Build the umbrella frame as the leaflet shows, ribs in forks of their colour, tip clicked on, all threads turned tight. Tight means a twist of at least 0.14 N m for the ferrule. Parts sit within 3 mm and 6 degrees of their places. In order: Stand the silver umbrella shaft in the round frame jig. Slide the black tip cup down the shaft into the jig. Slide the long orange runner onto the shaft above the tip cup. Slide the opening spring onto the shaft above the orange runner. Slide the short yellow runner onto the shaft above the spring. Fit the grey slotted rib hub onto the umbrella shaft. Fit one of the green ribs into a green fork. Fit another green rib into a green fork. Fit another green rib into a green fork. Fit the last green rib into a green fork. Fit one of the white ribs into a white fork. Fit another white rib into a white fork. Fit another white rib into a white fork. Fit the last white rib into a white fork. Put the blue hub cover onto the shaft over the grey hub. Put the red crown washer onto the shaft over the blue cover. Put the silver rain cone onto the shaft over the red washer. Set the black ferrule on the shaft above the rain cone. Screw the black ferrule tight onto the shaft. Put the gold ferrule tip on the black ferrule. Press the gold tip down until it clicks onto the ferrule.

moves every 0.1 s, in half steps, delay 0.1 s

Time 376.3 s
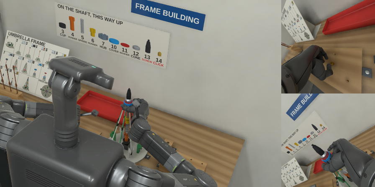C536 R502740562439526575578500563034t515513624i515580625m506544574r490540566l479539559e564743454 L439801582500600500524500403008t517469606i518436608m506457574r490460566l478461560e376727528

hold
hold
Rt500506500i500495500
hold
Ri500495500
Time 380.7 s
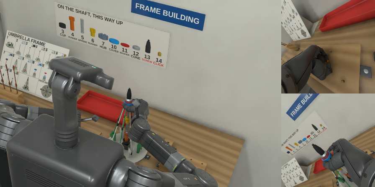C536 R502740563439526575578500563022t515521624i515572625m506546563r490542556l478542551e565742455 L439809581500600500525500403001t518465606i518442608m506457566r490460558l479461553e378731527

L507450497
L515434497500504500500m500499498r499499499l500499499e496472511
L525422497e501468516
L538412496500506502500e508470518
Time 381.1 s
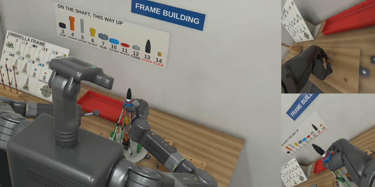C536 R502740563439526575578500563023t515521624i515572625m506546563r490542556l478542551e565742455 L441799581500600500524500403002t518465606i518442608m506456564r490459557l478460551e376727528

L547406492500510502500r500498499l500499499e517474518
L555404489500512500500e520470521
L559410484500516500500
Rt500512498r500501500 L564412479500520500500
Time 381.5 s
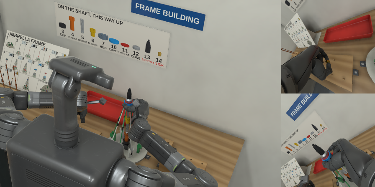C536 R503740563439526575578500563022t515521624i515572625m506546563r490542556l478542551e565742455 L450780580500600500517500402002t518465606i518442608m506455563r490457556l478459551e379720532

L566414477500522500500
L571414476500524500500
L568416478500524500500
L569416476500524500500
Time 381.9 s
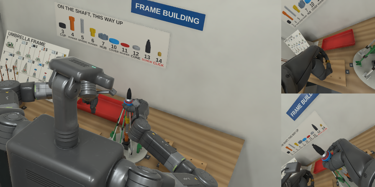C536 R502740563439526575578500563023t515521624i515572625m506546563r490543556l478542551e565742455 L464761576500600500501500400002t518465606i518442608m506455563r490457556l478458550e386715537

L569414476500526500500e549462521
L569416476498526500500e549460519
L569416476498524500500e554462516
L569416476500524500500e559464513
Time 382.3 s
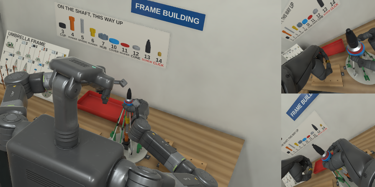C536 R502740563439526575578500563023t515521624i515572625m506546563r490543556l478542551e565742455 L479744571500600500483500402002t518465606i518442608m506455563r490457556l478458550e396708541

L569416476500524500500e557460510
L565420475500524500500e554460507
L560430478500522498500e553464503
L547450483500516498500
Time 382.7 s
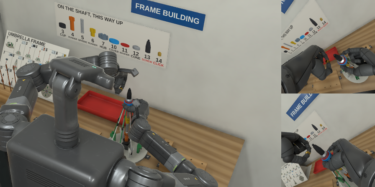C536 R503740563439526575578500563022t515521624i515572625m506546563r490543556l478542551e565742455 L492728567499600499467499406002t518465606i518442608m506455563r490457556l478458550e409700543

L534472487500512500500
L518492492
L507504497500502498500
L498506498
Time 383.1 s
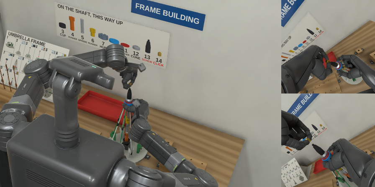C536 R503740562439526575578500563022t515521624i515572625m506546563r490543556l478542551e565742454 L502719564499600499457499410002t518465606i518442608m506455563r490457556l478458550e416696543

hold
hold
hold
hold
hold
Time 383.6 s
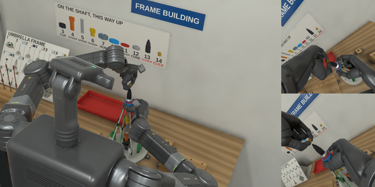C536 R503740562439526575578500563022t515521624i515572625m506546563r490543556l478542551e565742455 L502720564500600500456500410002t518465606i518442608m506455563r490457556l478458550e415697543

L498498500
hold
L498498500
hold
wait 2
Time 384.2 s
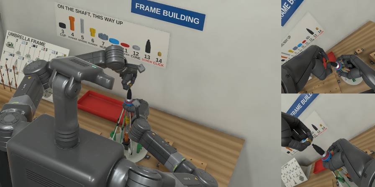C536 R503740563439526575578500563022t515521624i515572625m506546563r490543556l478542551e565742454 L501721564500600500456500410002t518465606i518442608m506455563r490457556l478458550e415697543

L500498498503500503500
L498500498505500505500
L499500496509500506500
L499502496511500506500
L500500498509502504500
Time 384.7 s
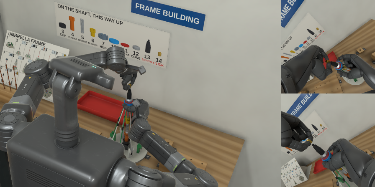C536 R503740563439526575578500563022t515521624i515572625m506546563r490543556l478542551e565742454 L501721564497600503456502410002t518465606i518442608m506455563r490457556l478458550e416696543

L500500498505502503500
L498500498503500503500
L498498498
Lt500495498i501506496
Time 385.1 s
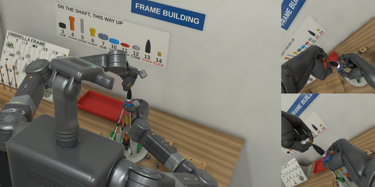C536 R503740563439526575578500563022t515521624i515572625m506546563r490543556l478542551e565742454 L501721564494600508456505410002t518465606i518442608m506455563r490457556l478458550e416696543

hold
hold
hold
L501500496502500500500
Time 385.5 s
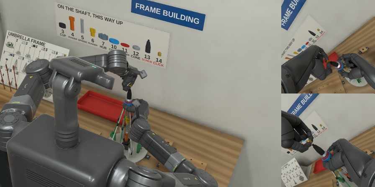C536 R503740563439526575578500563022t515521624i515572625m506546563r490543556l478542551e565742455 L501721564494599508456505410002t517465606i518442608m506455563r490457556l478458550e416696543

L501502496
L500504498
L498504498
L498504498
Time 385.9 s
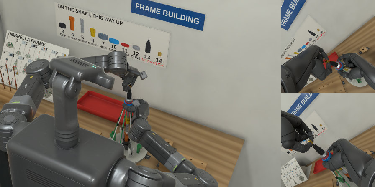C536 R503740562439526575578500563022t515521624i515572625m506546563r490543556l478542551e565742455 L501722564494599509456506411002t517465606i518442607m506455563r490457556l478458550e417696543

hold
hold
hold
hold
L500502498502500500500
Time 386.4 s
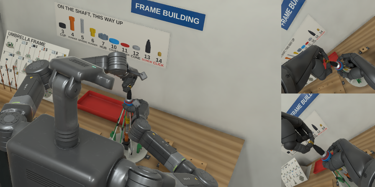C536 R503740562439526575578500563023t515521624i515572625m506546563r490543556l478542551e565742454 L501723564494599509456506410001t517465606i518442607m506455563r490457556l478458550e417697543

L498502498504500499500
L498502498
hold
hold
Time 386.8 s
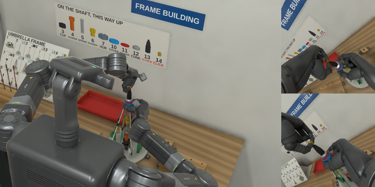C536 R503740562439526575578500563023t515521624i515572625m506546563r490543556l478542551e565742454 L501723564495599511456508411001t517465606i518442607m506455563r490457556l478458550e416697543

L500502498t501491496i502510495m500500501r500500501l501500501
L498504498t502485492i503515491
L498506498t502485492i503515490l500500501
L498508498
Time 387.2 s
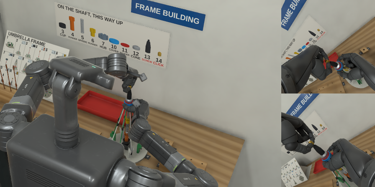C536 R503740562439526575578500563023t515521624i515572625m506546563r490543556l478542551e565742454 L501723564495599511456508411000t517464605i519442607m506455563r490457556l478458551e416697543

L498508498t502487495i503516490m500500499r500500499
L498508500l500500499
L498508500
L498510500
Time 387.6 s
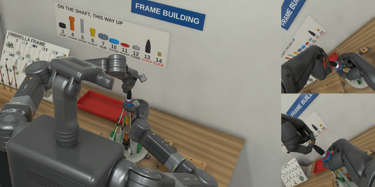C536 R503740562439526575578500563023t515521624i515572625m506546563r490543556l478542551e565742455 L501724564495599511456508411000t516463604i519443606m506455563r490457556l478458551e416698543

L498512500
hold
hold
Lt504486494i503514493
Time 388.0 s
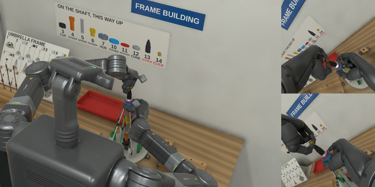C536 R503740562439526575578500563022t515521624i515572625m506546563r490543556l478542551e565742455 L501724564495599511456508411000t516464605i519443605m506455563r490457556l478459551e416698543

L498510500
hold
hold
L500498498500500500500
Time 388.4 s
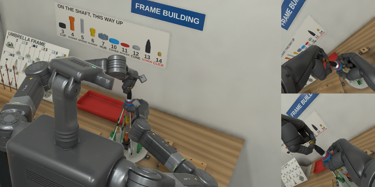C536 R503740562439526575578500563022t515521624i515572625m506546563r490543556l478542551e565742455 L501725564495599511456508411000t517464605i519443605m506455563r490457556l478459551e416698543

hold
hold
Lt503485492
hold
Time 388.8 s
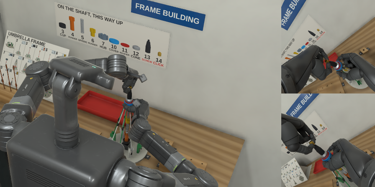C536 R503740562439526575578500563022t515521624i515572625m506546563r490543556l478542551e565742454 L502724564495599511456508411000t517464605i519443606m506455563r490457556l478459551e416698543

L498498498
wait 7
Lt503486493i503513492
Lt501494497i501506497
Lt500501500i500501500
Lt500501500i500499500
Lt500501500i500498500
Lt500502501i500498500
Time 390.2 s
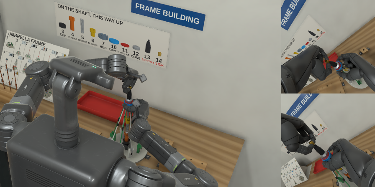C536 R503740562439526575578500563022t515521624i515572625m506546563r490543556l478542551e565742454 L502724564495599511456508411002t517466606i518442607m506455563r490457556l478459551e416698543

Lt500504500i499497500
Lt501506501i499494500m500501505r500502504l501501503
Lm500502507r500501504
Lt501501500i500497501m500501509r500502507l501502506
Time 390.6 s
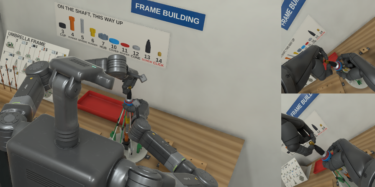C536 R503740563439526575577500563022t515521624i515572625m506546563r490543556l478542551e565742455 L502724564495599511456508411008t517470606i518438607m506456564r490458557l478459551e416698543

Lm500500506l500501503
Lt500499500m500499504r500500504
Lr500500502l500500502
Lr500500502
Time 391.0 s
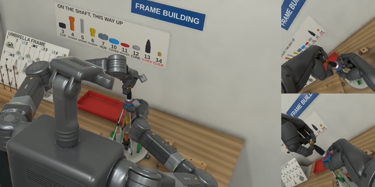C536 R503740562439526575578500563022t515521624i515572625m506546563r490543556l478542551e565742455 L502724564495599511456508411011t518471606i518435608m506457573r490459564l478461556e416698543

Lm500500501
Lr500500501l501500502
L498500498498500500500r500500501
L496502499
L496496499494498499500
L496486499492498498500
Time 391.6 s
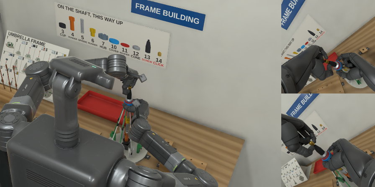C536 R503740562439526575578500563022t515521624i515572625m506546563r490543556l478542551e565742455 L501725564495599510456507411011t518471607i518435608m506456574r490459566l479461559e416698543

L498478500491500496500
L498476498491500496500
L498480498491500496500
L498486498495500497500
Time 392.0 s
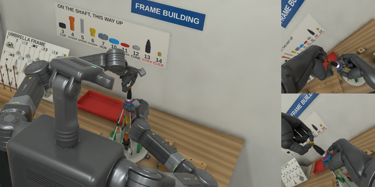C536 R503740563439526575578500563022t515521624i515572625m506546563r490543556l478542551e565742454 L501721564498600503457502410011t518471607i518435608m506456574r490459566l479461559e416697543

L500490500497500497500
hold
hold
Lt500499500i500501500
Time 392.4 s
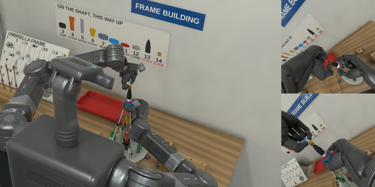C536 R503740563439526575578500563022t515521624i515572625m506546563r490543556l478542551e565742454 L501719564499600500457500410011t518471607i518435608m506456574r490459566l479461559e415697543

Lt500495500i500505500
hold
Li500505500
L498498498i501505500
Lt500499500i501505500
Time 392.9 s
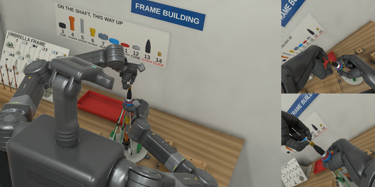C536 R503740563439526575578500563022t515521624i515572625m506546563r490543556l478542551e565742454 L501719564499600500457500410004t518467607i518439608m506456574r490459566l479461559e415697543

Lt500498500i501505500
Lt500497500i500505500
Lt500497500i500505500
Lt500497500
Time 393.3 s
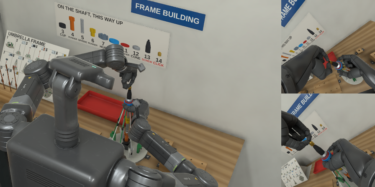C536 R503740563439526575578500563022t515521624i515572625m506546563r490543556l478542551e565742454 L501719564499600500457500410000t518464607i519446608m506456574r490459566l479461559e415697543

Lt500497500
Lt500496499
Lt500495499
Lt500496497i501504497
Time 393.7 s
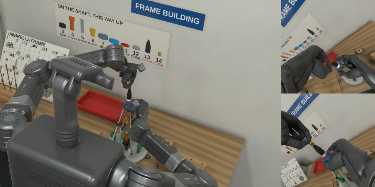C536 R503740562439526575578500563022t515521624i515572625m506546563r490543556l478542551e565742454 L501719564499600500457500410000t518461607i519448608m506457574r490459566l479461559e415697543

Lm500500497r500500497l500500497
Lt501499498i501503498
Lm500500497r500500497
L501500496t500498499m500500497r500500497l500499498
L501502496m500500497
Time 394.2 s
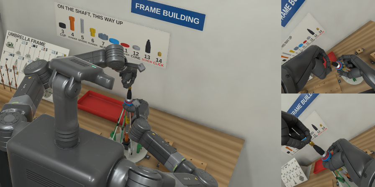C536 R503740563439526575578500563022t515521624i515572625m506546563r490543556l478542551e565742454 L501719564499600500457500410000t518460606i520449607m506456571r490460563l479461557e415697543

L501504496r500499498
L500508498
L498510498t500499499
L498514498t502490495i502509495
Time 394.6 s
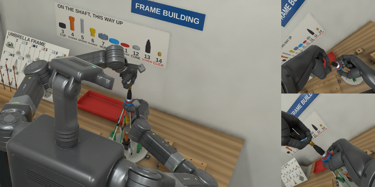C536 R503740562439526575578500563022t515521624i515572625m506546563r490543556l478542551e565742454 L501720564500600500457500410000t517460605i520449607m507456568r490459561l479460555e415697543

L498516498t503482489i503516489m500500499l500500499
L498518498t504477485i505520485m500500498r499499498l500499498
L498522498m500500497r499500497
L498522498m500500497r500499497l500499498
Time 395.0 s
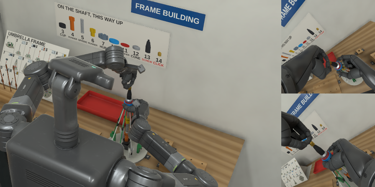C536 R503740562439526575578500563022t515521624i515572625m506546563r490543556l478542551e565742454 L501721564500600501457501410000t517460605i520450606m507456567r490458560l478459554e415698543

L498522498l500499498
L498526498m500499498r500499498
L498530500
L498532500
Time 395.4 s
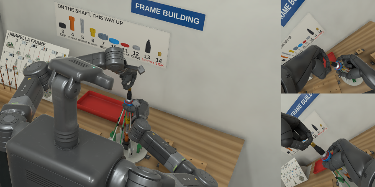C536 R503740562439526575578500563022t515521624i515572625m506546563r490543556l478542551e565742454 L501721564501600501457501410000t517460605i520450606m507456564r490458557l478458552e415698543

L498536500m500499499
L498540500
R502500502 L500500502500500500500
L500500500497500503500
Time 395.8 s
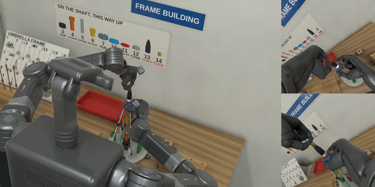C536 R503739562439526575578500563022t514522624i515572626m506546563r490543556l478542551e565742454 L501721564502600502457502410000t517460604i520450606m507455563r490457556l478458551e415699543

R502500502 Ll500500499
Lt504478483
L497504495500500500500
hold
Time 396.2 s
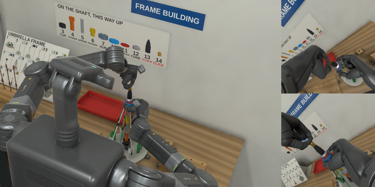C536 R503740563439526575577500563022t515522624i515572625m506546563r490543556l478542551e565742454 L502721564500600501457501410000t517459606i519450607m507455563r490457556l478458551e415698543

hold
L498496498497500503500
L497486497
L484472499498500498500i505520483
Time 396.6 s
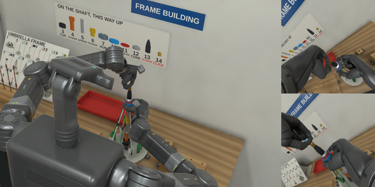C536 R503740563439526575577500563022t515522624i515572625m506546563r490543556l478542551e565742454 L501721564500600500457500410000t517459606i519450607m507455563r490457556l478458551e415698543

L467462501499498494500t504479485i504519485
L440462503496494489500
L417468505495492487500i504518485l501500501
L400474509494490482500t504481487i504516487m500501501
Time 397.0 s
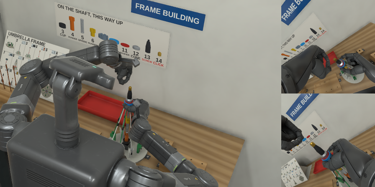C536 R503740563439526575578500563022t515522624i515572625m506546563r490543556l478542551e565742454 L495714564504600498458500409000t517459606i520450607m507455563r490457556l478458551e409697543

L392476509492490482500r500500501l501501501e388508478
L387476511490490481500t503483488i503515488m500500499r500499499l500500499e382506469
L390474509492490482500t503486490i503512490m500499497r500499498l500499498e390506462
L398478507492490482500t502490492i502509493l500499498e399506456
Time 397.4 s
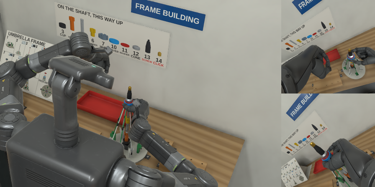C536 R503740563439526575577500563022t515522624i515572625m506546563r490543556l478542551e565742454 L472709567518598494465500406000t517459606i519450607m507455563r490457557l478458551e385698539

L410478507493492484500t501493495i501506496m500499497r500499498l500499498
L431484506494494489500t501498498i501501499r500499498
L457490501495496493500t500501499i500499500m500500501r499500500l500500501
L480494500i500499500m500501504r500501503l501502503
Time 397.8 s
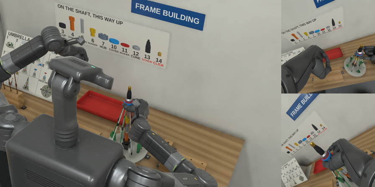C536 R502740563439526575577500563022t515522624i515572625m506546563r490543556l478542551e565742454 L453705568530595490471499404000t517460606i520450607m507454559r490456554l478457549e366699529

Lm500502506r500502504l501502504
Lm500501505r500502504l501502504
Rt499511498i502487497 Lt502491495i502508495m500501504r500501503
Lt503482488i504515488
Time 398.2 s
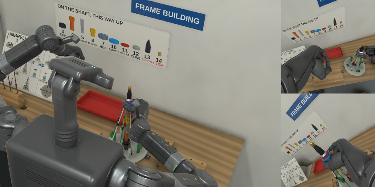C536 R503740563439526575578500563022t515522624i515572625m506546563r490543556l478542551e565742454 L450705569531594489472499404000t517461605i520448607m507456565r490458558l478459553e364699528

Lt504480486i505517486m500499498r500499498l500499498
Lt503485490i504513490m500500497
Lt502490493i503509494m500500497
L503496497t501495496i502504497m500500497r500499498l500499498
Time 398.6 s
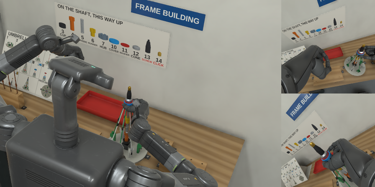C536 R503740563439526575578500563023t515521624i516572625m506546563r490543556l478542551e565742454 L450705569531594489472499404000t517459605i519449606m507455565r490458558l478459552e364699528

Lt501500499i501500500r500499498
L503498497t500502500i500498501m500499498
Lm500500502r500500501l501501501
Lm500500504r500501503l501501503
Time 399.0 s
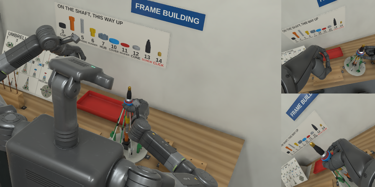C536 R503740563439526575578500563023t515521624i516571625m506546563r490543556l478542551e565742454 L450704569531594490472499404000t517461605i521448606m507455562r490457555l478458550e364699528

Lt501491495i501508495m500501505r500501504l501501504
Rt499506499i500494499 Lt501493497i501505497m500501504r500502502l501501503
Rt501500500i500499500 Lt499507504i499490503m500501505r500501504l501501504
Rt500499500i500501500 Lt496523507i496474506m499500505r500501505l500501504
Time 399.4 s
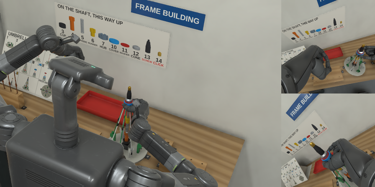C536 R503740563439526575578500563023t515521624i516572625m506546563r490543556l478542551e565742454 L451705569531594489472499404000t517460604i520449606m507456566r490458559l479459554e364699528

Rt500499500i500502500 Lt497529507i497470506m499500506
Rt499498500i500502500 Lt499521502i497479502
Rt499497500i500503500 Lr500500502l500500502
Rt500493500i500507500m500499504r500499502l500498503
